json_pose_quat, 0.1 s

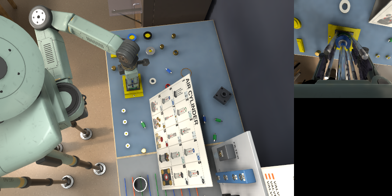R 508 68 917, 0 0 -100, -14 -99 0, 52. Base. Camera 368 -359 1938, 16 29 -95, 91 -42 2
{"arm": {"position": [0.508, 0.068, 0.917], "rotation": [0.002, 0.997, -0.072, 0.000], "gripper": 0.052}, "base": [0.000, 0.000, 0.000]}

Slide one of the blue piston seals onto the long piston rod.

{"arm": {"rotation": [0.002, 0.997, -0.071, -0.001], "gripper": 0.063}}
